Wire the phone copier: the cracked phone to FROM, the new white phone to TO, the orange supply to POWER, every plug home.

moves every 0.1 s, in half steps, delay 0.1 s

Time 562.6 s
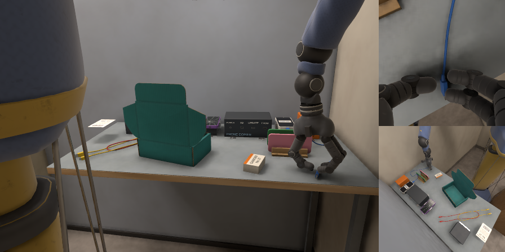C518 R593594425515598490573483433013t500481659i515517660m485516658e588422366

R502508496m500504504
R500508500
R498504501
Rm500499500
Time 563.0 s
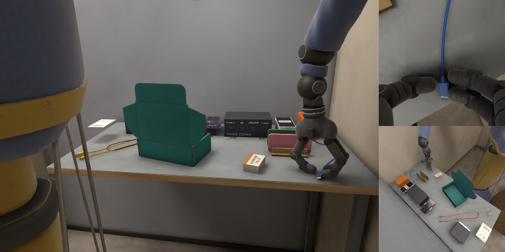C518 R594596424515598490573483434016t500480659i515517660m485521662e588423367

Rm500498499
Rm500497499
Rm500497498
Rm500497498
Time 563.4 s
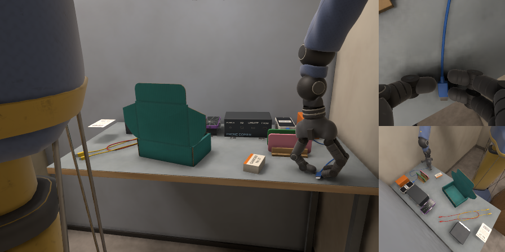C518 R594596424515598490573483434016t500480659i515517660m485520662e588423367

hold
Rt500505500i500496501
Rm500499500
Ri500495500
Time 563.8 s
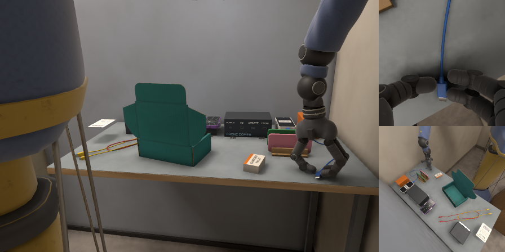C518 R594596424515598490573483434012t500482659i515516660m485518660e588423367

Rt500498500i500494500
Ri500495500
Ri500495500
Rt500502499i500500499m500499499
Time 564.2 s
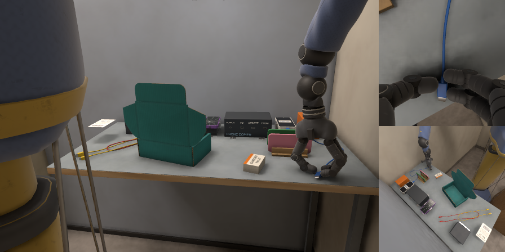C518 R594596424515598490573483434009t500482659i515511660m485518660e588423367

Rt500504498i500500498m500497498
Rt500505498i500499498
Rm500497499
Ri500497498
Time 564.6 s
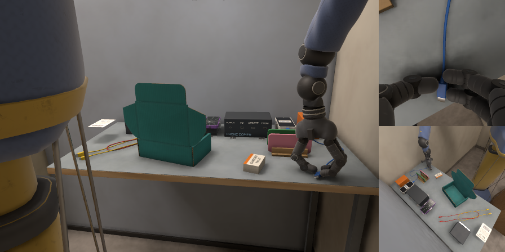C518 R594596424515598490573483434007t500484658i515511660m485517659e588423367

Ri500496498
hold
R498498501502500503500
R500502500505500509500
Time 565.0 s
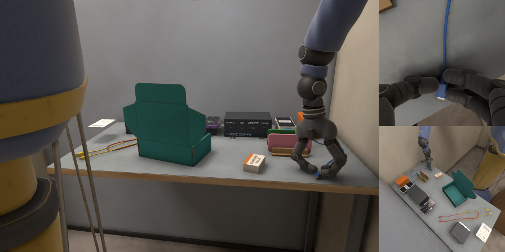C518 R594596424514599491573484433007t500484658i515511660m485517660e588423366

R499502498510500513500e498512473
R499504498513500518500
R501504497513500518500
R500504500511500514500
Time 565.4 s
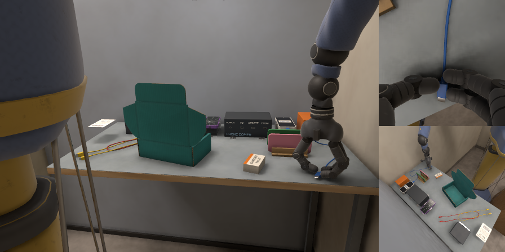C518 R594597424504600497574496433007t500485657i515511660m485518660e587423360

R500504500509500511500
hold
hold
hold
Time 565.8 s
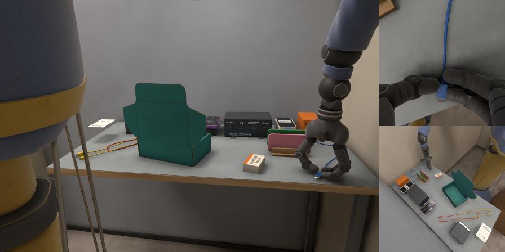C518 R594597424497600502574503433007t500485657i515511660m485518660e586423355

R495502503i500497498
Rt500501501i500499499
R495502503t500499502i500503500m500498500
Rt500497502i500505500m500499500
Ri500506500
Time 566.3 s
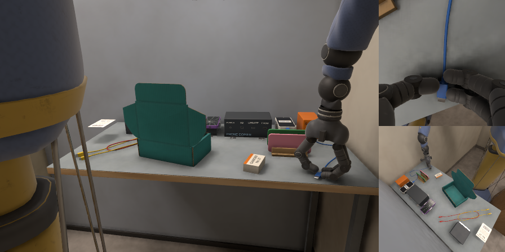C518 R594597424498600502574503433007t500485657i515512660m485518660e586423355

Rt500497501
Rt500498501
Rt500505500i500496500
Rm500500501
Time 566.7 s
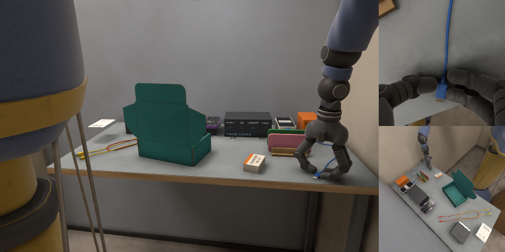C518 R594597424498600502574503433013t500482659i515517660m485517660e586423355

Rt500502500
Rt500498500i500495500
Ri500495500
Ri500495500
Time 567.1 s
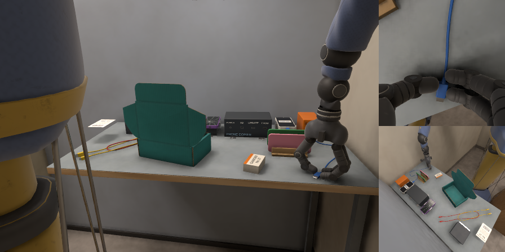C518 R594597424498600502574503433010t500483659i515512660m485518660e586423355

Ri500495500
Ri500494499m500500499
Ri500494499
Rt500502499i500499499m500499499
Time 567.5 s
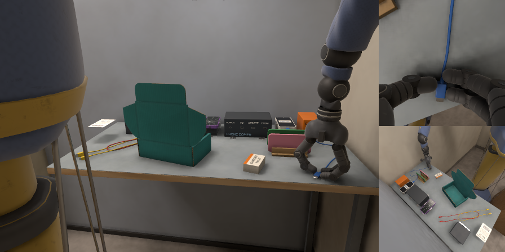C518 R594597424498600502574503433009t500482659i515509661m485517660e586423355

Rt500508496i500495497m500494498
Rt500513493i500490494m500490496
Rt500516490i500487492m500487494
Rt500515491
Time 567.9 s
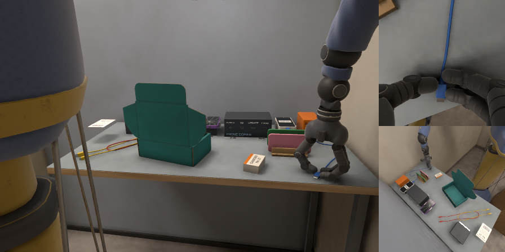C518 R594597424498600502574503433006t500484658i515509660m485516660e586423355

Ri500487492
Rt500515491m500488494
hold
R497496499
R497490499
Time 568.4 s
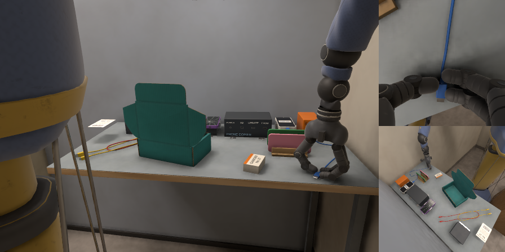C518 R594597424498600502574503433005t500484658i515509660m485516659e586423355

R498482501e500502500
R497474502e499498494
R496470500e498494497
R497466499e498490497
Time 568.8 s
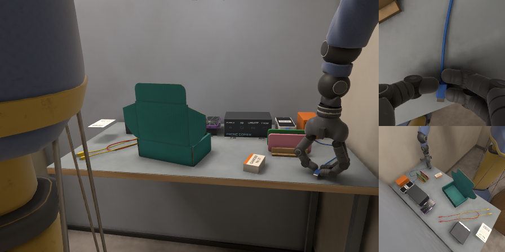C518 R594594424498600502574503433005t500484658i515508660m485516660e586422353

R500468500e498490497
R498480501e500496504
Re502506508
R498496501
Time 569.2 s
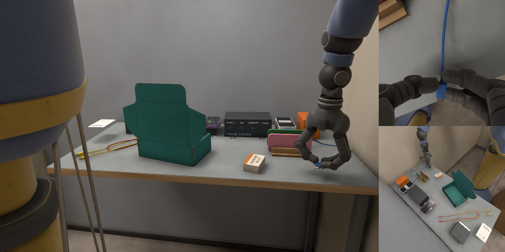C518 R594589424498600502574503433005t500484658i515508660m485516660e585419351

hold
hold
R502490508498506501500
R508482516497514499500
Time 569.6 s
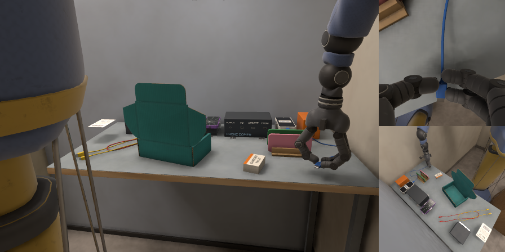C518 R594589424498600502574503433005t500484658i515508660m485516660e585419351

R513474525499520498500
R520468532499524498500e503510512
R530456545497534499500e504512514
R538446559496544498500e507512526
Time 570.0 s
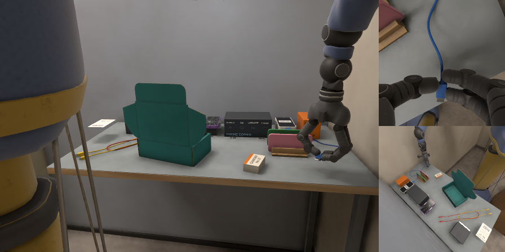C518 R597584429498600502564503423005t500484658i515508660m485516660e585418352

R542444573496548498500e510514543
R540450585496550498500e513522555
R538464594498548497500e514530569
R538474601499546498500e513530583
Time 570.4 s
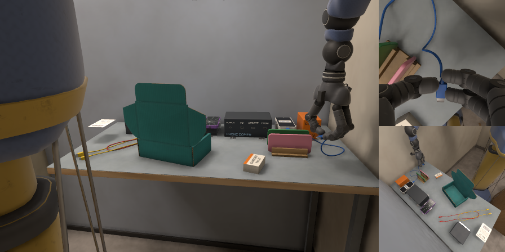C518 R606573444499600500534500406005t500484658i515508660m485516660e586421357

R536482605499542498500e512536593
R531484605499540498500e509538595
R527484605499542498500e506532597
R516488603499542498500e502532599
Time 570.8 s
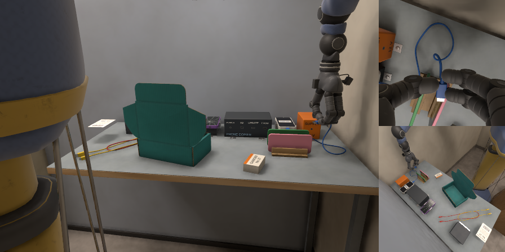C518 R615569466499600500501500400005t500484658i515508660m485516660e589427374

R482488593501540497500
R444490577501538497500
R415496552501530497500
R397498535499522498500
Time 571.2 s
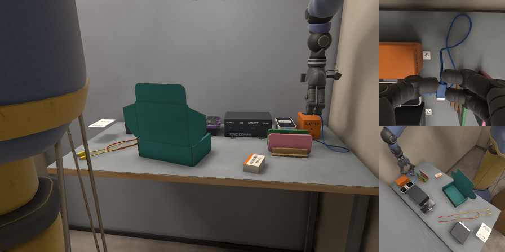C518 R609567488500600500468500405005t500484658i515508660m485516660e588433391

R392498523500520500500e498518524
R392498523500522500500e500518526
R392502523500528500500e496512535
R395508520500536500500e495512538
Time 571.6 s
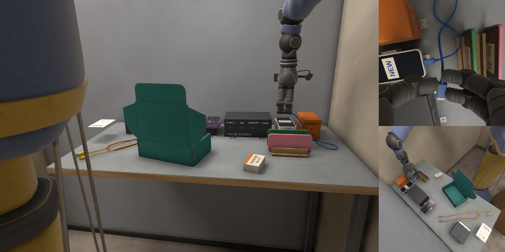C518 R586567494501600500452500412005t500484658i515508660m485516660e588435396

R408512514501552502500e496514533
R421514509501564502500
R437516504501570502500
R444518501500570500500
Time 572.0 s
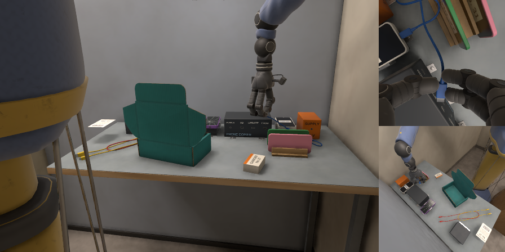C518 R569570497501600500425501434005t500484658i515508660m485516660e587437401

R449520501500570500500
R451520500501570502500e494512529
R458524500499562503500e495514522
R466530502500554504500
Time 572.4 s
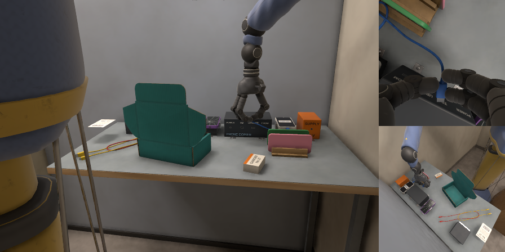C518 R558575498501600500402501481005t500484658i515508660m485516660e586438406

R476534503502542503500
R484532500500530504500
R490524499500520504500
R495518499502514503500
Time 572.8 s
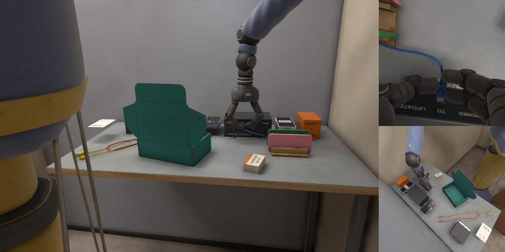C518 R552583499497600500401497515005t500484658i515508660m485516660e585439412

R496510498
hold
R499496498500500500500
hold
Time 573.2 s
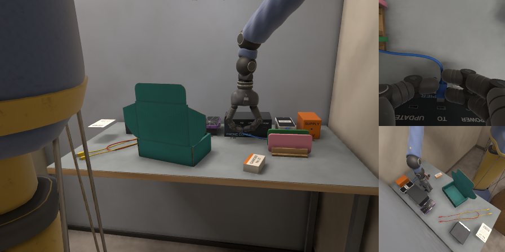C518 R551586499496600501402496520005t500484658i515508660m485516660e585439413

R497496499
R498496504
R499498510
R500498512
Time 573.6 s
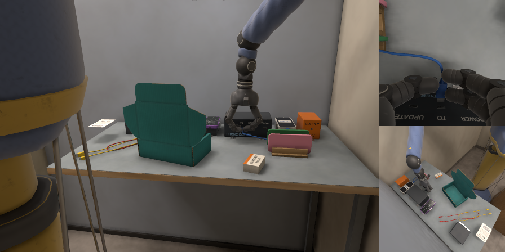C518 R551586500496600501402496520005t500484658i515508660m485516660e585439414

R497498511501500502500
R498498508
R499498503
R500498500
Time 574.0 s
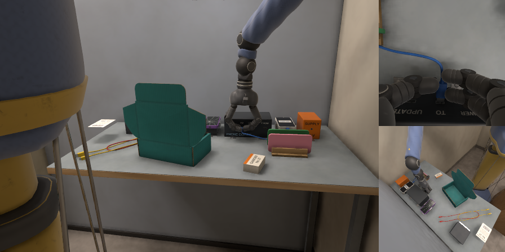C518 R551586502496600501402496520005t500484658i515508660m485516660e584440415

R500498500
R499500503
hold
R498498501
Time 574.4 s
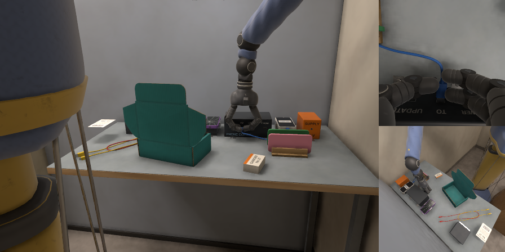C518 R551587503496600501402495520005t500484658i515508660m485516659e584440416

hold
R500498500
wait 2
R498498501
hold
R499500503
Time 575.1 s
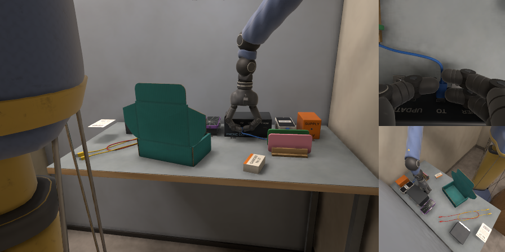C518 R551587503496600501402496520005t500484658i515508660m485516659e584440417

hold
R499498503
R500498504
hold
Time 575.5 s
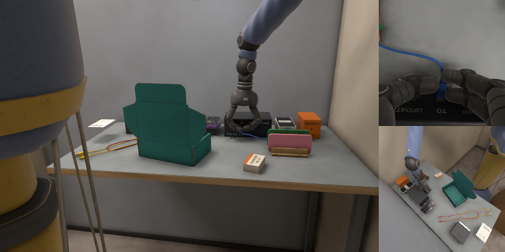C518 R552587504496600501402495520005t500484658i515508661m485516659e584440417

hold
R499498503t500517490i500485491m500486493
Rt500518489i500484490m500485493
R499496503t500518488m500484492
hold
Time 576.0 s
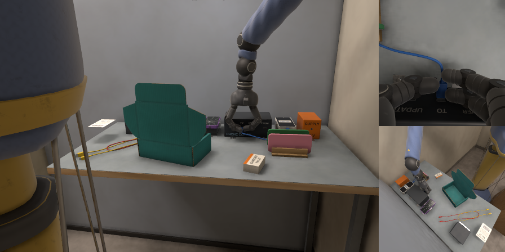C518 R552587504496600501402496520005t500485659i515508661m485516659e584440417

R499498505t500519488i500483489
R500498507
R499498510
R499498510
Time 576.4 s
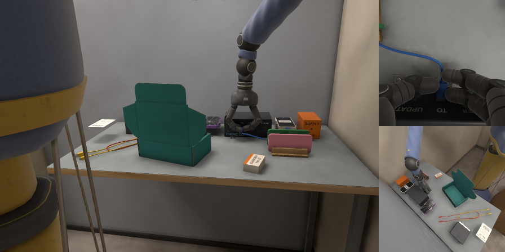C518 R552587504496600501402496520005t500485659i515508661m485516659e584440417

R501498509
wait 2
R499498503t500516489i500486490m500486493
R498498501t500506495i500498495m500494497
Rt500494499i500511498m500504500
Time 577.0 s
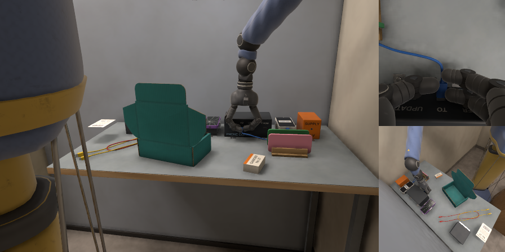C518 R552587504496600501402495520005t500485659i515508661m485516659e584439417

R497498499t500490502i500513499m500508501
R499500498498498497500t500488502i500516500m500509501
R498504497497498495500t500493501i500509501
R496504498499498494500t500498499m500502500
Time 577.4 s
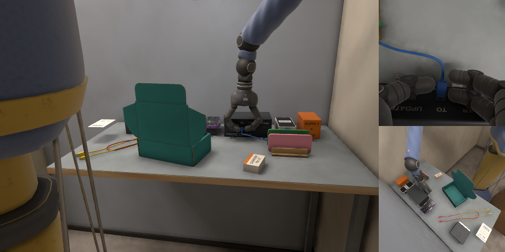C518 R552588504497600500402497519026t500475659i515522660m485523660e583440419

R498504497
R500502496501500497500
hold
hold
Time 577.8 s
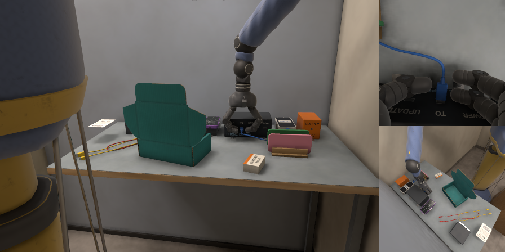C518 R552589504500600500402500519028t500474658i515524660m485524660e583440420

hold
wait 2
R499494494
hold
hold
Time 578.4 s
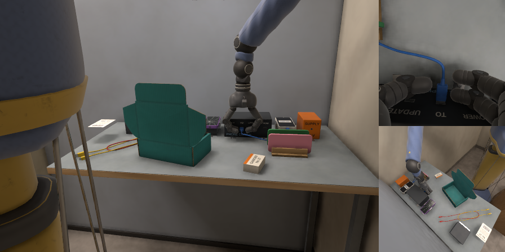C518 R552589504500600500402500519028t500474658i515524660m485524660e583440420

hold
Rt500507500i500495500m500495500
hold
Ri500495500m500495500
Rt500503500i500495500m500495500
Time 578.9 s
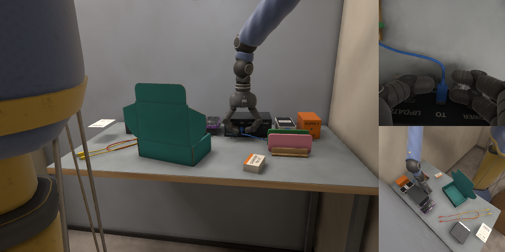C518 R552589504500600500402500519018t500480658i515521660m485520660e583440420

Ri500495500m500495500
Rt500502500i500495500m500495500
Rt500498500i500495500m500501500
Ri500495500
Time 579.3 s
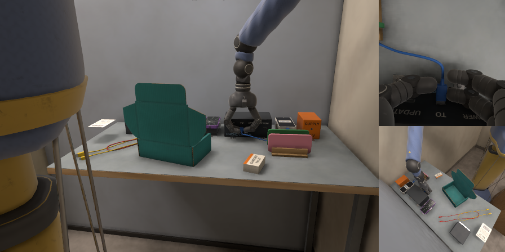C518 R552589504500600500402500519012t500481659i515515660m485517661e583440420

Ri500495500m500501499
Ri500495500
Ri500495500
Ri500495500
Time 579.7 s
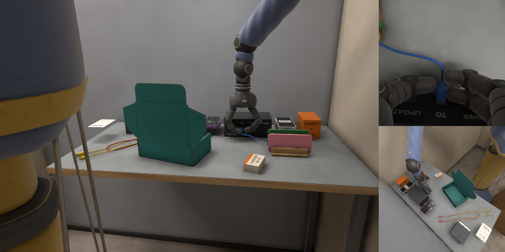C518 R552589504500600500402500519012t500479659i515510660m485518660e583440420

Ri500495500
Ri500494500
Rt500507497i500496497m500496498
Rt500512495i500493495m500492497
